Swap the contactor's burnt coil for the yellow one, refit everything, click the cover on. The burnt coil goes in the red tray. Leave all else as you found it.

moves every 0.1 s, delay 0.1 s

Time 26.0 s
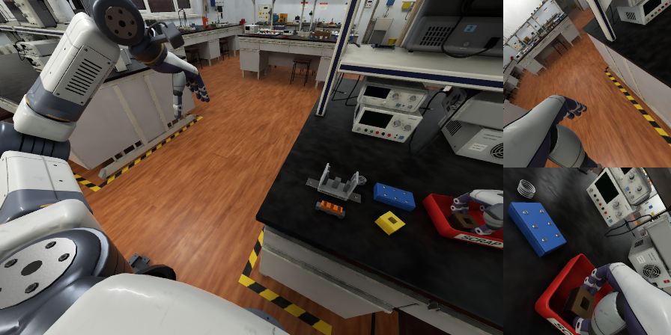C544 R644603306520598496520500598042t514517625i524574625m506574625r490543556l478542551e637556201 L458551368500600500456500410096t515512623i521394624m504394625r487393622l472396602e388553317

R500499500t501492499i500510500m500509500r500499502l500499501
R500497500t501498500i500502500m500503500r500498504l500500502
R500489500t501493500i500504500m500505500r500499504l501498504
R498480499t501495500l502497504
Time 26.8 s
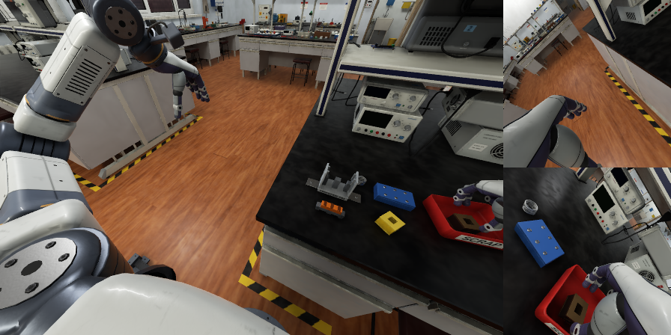C544 R638593306520598497516500599058t515510624i524582625m506583625r490539563l478540558e637554202 L458551368500600500456500410096t515512623i521394624m504394625r487393622l472396602e388553317

R463496500500483500500e501496499
R457497500500482500500r500501501l500500501
R452498500500482500500r500501501
R452499501500482500500
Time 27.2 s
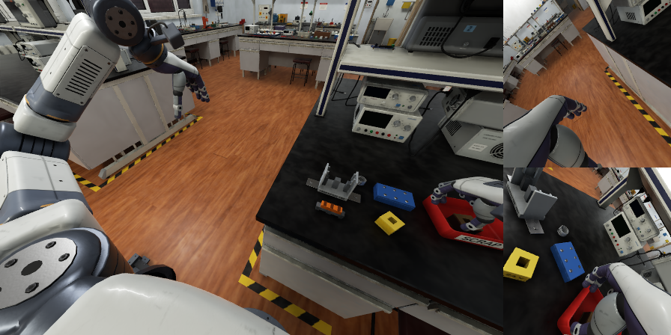C544 R619592306521598502489500599057t515510624i524582625m506583625r490540565l478539559e637554203 L458551368500600500456500410096t515512623i521394624m504394625r487393622l472396602e388553317

R464501501500486500500
R477501500500490501500
R484501500500493501500
R484501500500493500500e500489504 Le500500501
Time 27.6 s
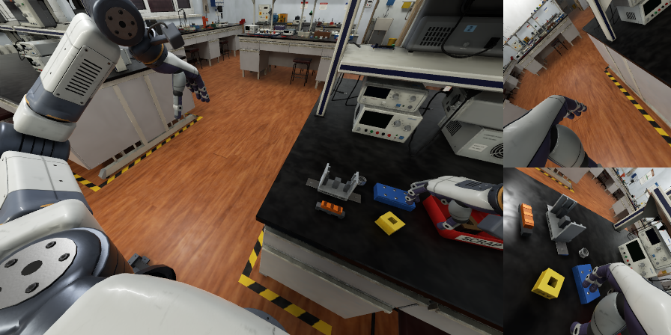C544 R608592306520598506474500597057t515510624i524582625m506583625r490540566l478539560e637554205 L458551368500600500456500410096t515512623i521394624m504394625r487393622l472396602e388553317

R483501501500493500500e499473502
R481502501500492500500e498460502
R478504500500491500500e495456505 Le499499499
R480507499500493500500e494463508
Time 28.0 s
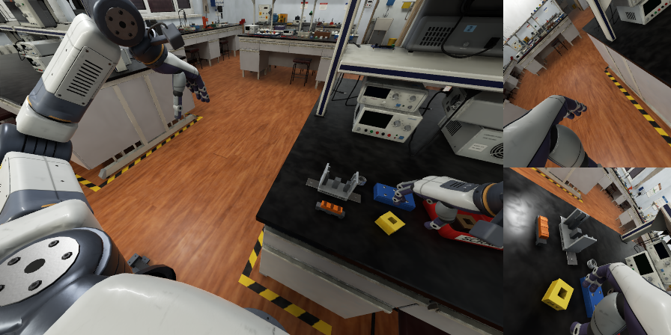C544 R601593307520598508463500593057t515510624i524582625m506583625r490540566l478539560e637544206 L458551368500600500455500410096t515512623i521394624m504394625r487393622l472396602e389553318

R485512499e497481507
R491513499
R496508500
hold
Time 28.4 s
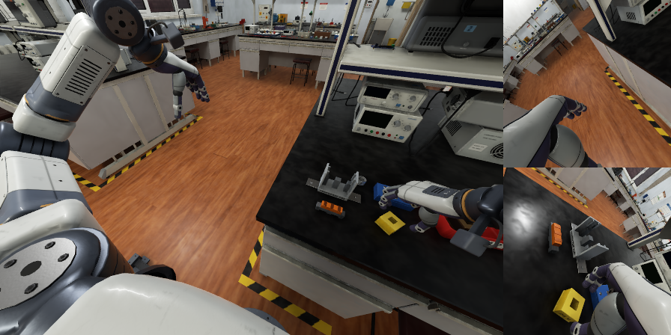C544 R595597306519598509459500591057t515510624i524582625m506583625r490540566l478539560e635535209 L458551368500600500456500410096t515512623i521394624m504394625r487393622l472396602e388553317

hold
hold
R501508500500499500500
R501515501t500506500i500494500m500494500
R500517501t500512500i500488500m500488500
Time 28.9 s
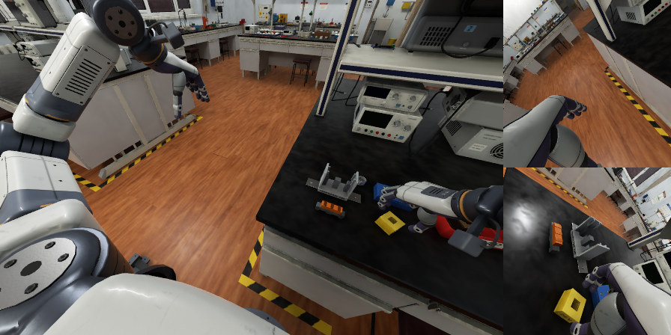C544 R595598307519598509459500591057t515510624i524582625m506583625r490540566l478539560e636536210 L458551368500600500456500410096t515512623i521394624m504394625r487393622l472396602e388553317

R500514501t500512500i500488500m500488500
R500510501t500510500i500495500m500495500
Rt501503499
R500504500t502514497i499494498m500495498r500500498l501500498
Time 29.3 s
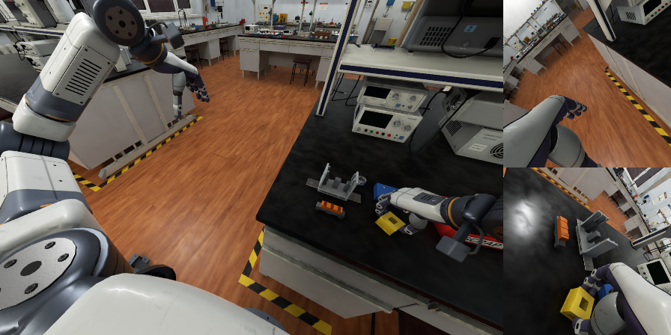C544 R595603307519598509458500591041t514518625i524573626m506574626r490540566l478539560e636538211 L458551368500600500456500410096t515512623i521394624m504394625r487393622l472396602e388553317

Rt503523494i498489497m500489496r500500497
Rt503525494i498487497m500488496l501500497
Rt503526494i498486497m500487496r500500497
R501501500t503525494r500500497l501500497
